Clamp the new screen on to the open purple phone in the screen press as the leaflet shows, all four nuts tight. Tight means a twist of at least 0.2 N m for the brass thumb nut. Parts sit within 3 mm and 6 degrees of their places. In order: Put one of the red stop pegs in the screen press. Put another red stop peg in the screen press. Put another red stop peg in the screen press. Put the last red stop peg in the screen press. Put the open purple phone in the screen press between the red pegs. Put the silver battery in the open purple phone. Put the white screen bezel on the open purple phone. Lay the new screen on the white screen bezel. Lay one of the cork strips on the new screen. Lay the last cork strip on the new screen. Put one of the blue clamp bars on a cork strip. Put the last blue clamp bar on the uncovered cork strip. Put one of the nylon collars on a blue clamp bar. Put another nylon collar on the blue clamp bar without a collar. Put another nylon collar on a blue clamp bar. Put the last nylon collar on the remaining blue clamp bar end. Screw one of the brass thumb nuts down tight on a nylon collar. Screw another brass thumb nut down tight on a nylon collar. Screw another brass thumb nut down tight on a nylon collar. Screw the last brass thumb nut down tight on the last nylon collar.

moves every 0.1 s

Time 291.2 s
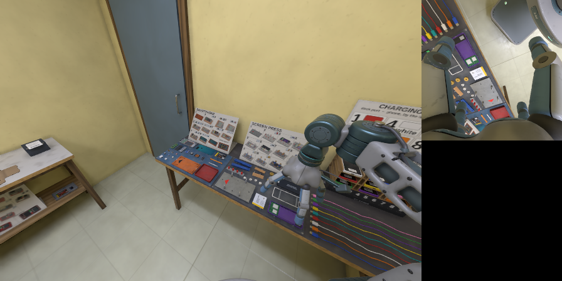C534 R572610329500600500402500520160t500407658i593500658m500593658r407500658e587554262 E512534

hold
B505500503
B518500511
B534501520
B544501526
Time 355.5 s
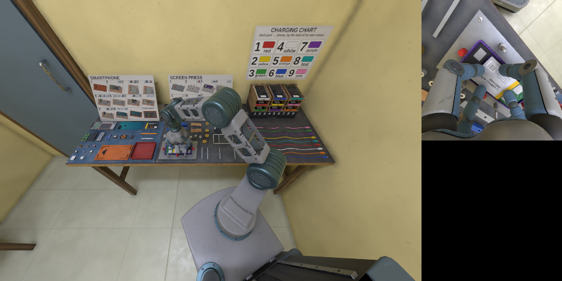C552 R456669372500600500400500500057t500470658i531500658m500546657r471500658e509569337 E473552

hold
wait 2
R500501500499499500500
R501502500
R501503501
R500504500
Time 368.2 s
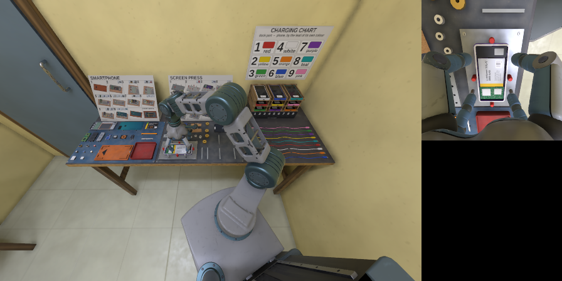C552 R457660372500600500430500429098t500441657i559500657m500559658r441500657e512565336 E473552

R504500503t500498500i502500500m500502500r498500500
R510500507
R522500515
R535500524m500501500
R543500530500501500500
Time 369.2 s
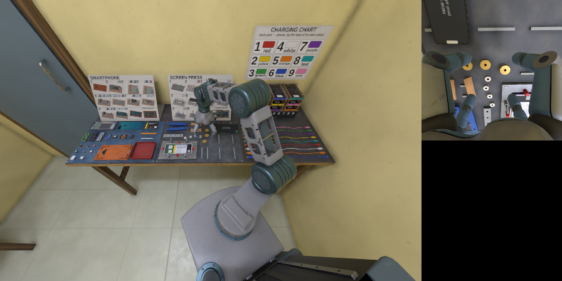C551 R491660396500600500429500430102t500439657i560500657m500560658r439500657e529565342 E473552

R547500534500501500500
R548501533
R546506532
R542514530
R531519522501501499500
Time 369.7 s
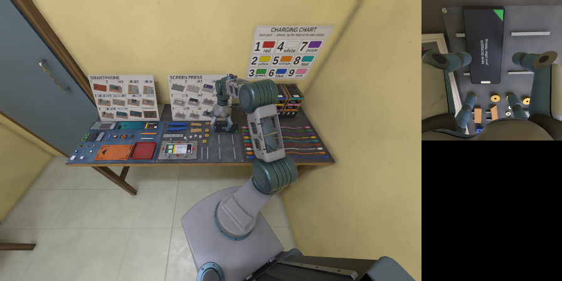C552 R518664414500600499428499430102t500439657i560500657m500560658r439500657e538569352 E473552

R516519511e506513507
R505513503
hold
hold
hold
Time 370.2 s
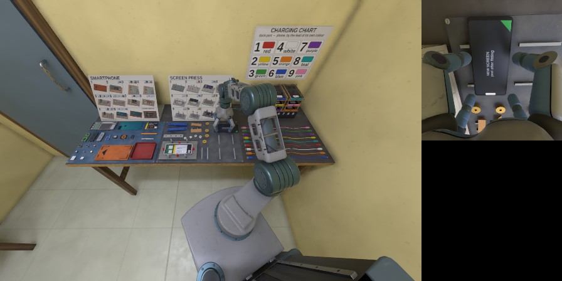C552 R520669416500600500428500431102t500439657i560500657m500560658r439500657e540574354 E473552

R500500500
R500504502
R500508502
R500510502
R500510500
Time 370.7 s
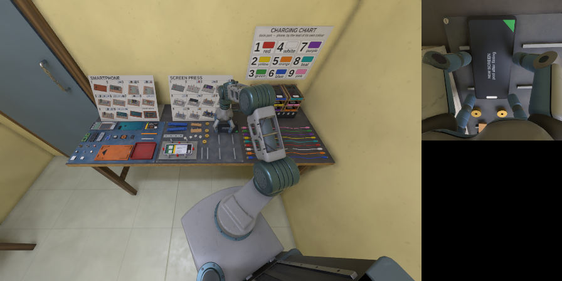C552 R520672417500600500428500431102t500439657i560500657m500560658r439500657e540575355 E473552

R500506500
R500502500
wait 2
Rt500505500i495500500m500495500r505500500
hold
Rt500505500i495500500m500495500r505500500
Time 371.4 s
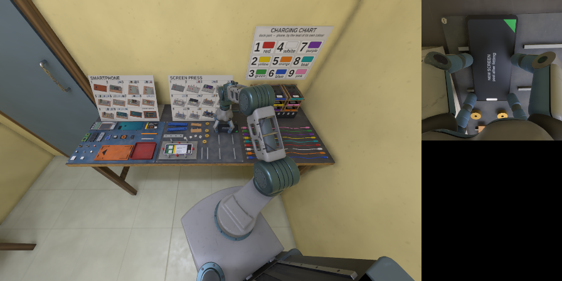C552 R520673417500600500428500431094t500444657i556500657m500557658r443500657e540575356 E473552

Rt500505500i495500500m500495500r505500500
Rt500505500i495500500m500495500r505500500
Rt500500501i499500500m500499500r505500500
Rt500502500i496500500m500496500r504500500
Rt500506499i491500499m500491499r509500499
Rt500509498i486500498m500486498r514500498
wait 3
R500496500
R500487500
R497472499
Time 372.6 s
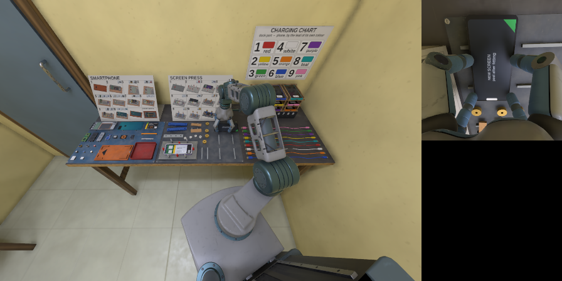C552 R520670417500600500428500431092t500444657i556500657m500556658r445500658e540574355 E473552

R494455496
R484448490
R470450482
R457461475499499500500
R449472470
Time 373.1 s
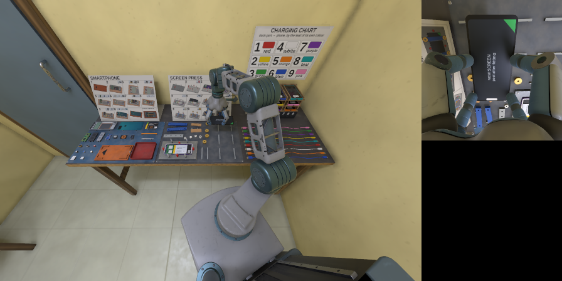C552 R506646408500600500428500430092t500444657i556500658m500556658r445500658e537564346 E473552

R445482467e481492484
R443489466500499500500e479495486
R442495465e477498489
R442499465
R443503465499499500500
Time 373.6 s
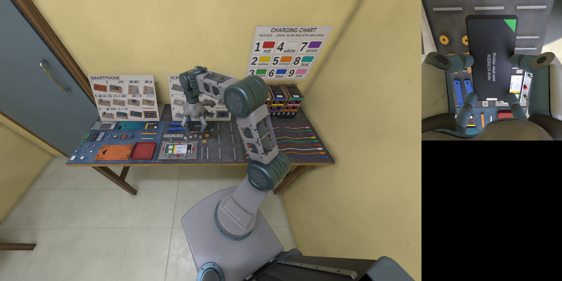C552 R476642390500600501429501430092t500444657i556500658m500556658r445500658e525560339 E473552

R443507465
R444514467
R447522469500499501500
R456534473e470515501
R468545480e473519503
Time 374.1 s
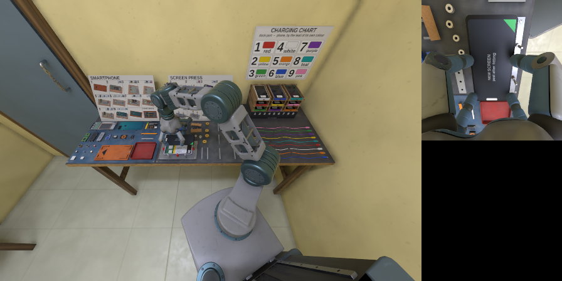C552 R451652374500600500430500429092t500444657i556500658m500556658r445500658e508564337 E473552

R481544489e479517505
R492534496e488512505
R499519499e495507502
R501507500e500503499
hold
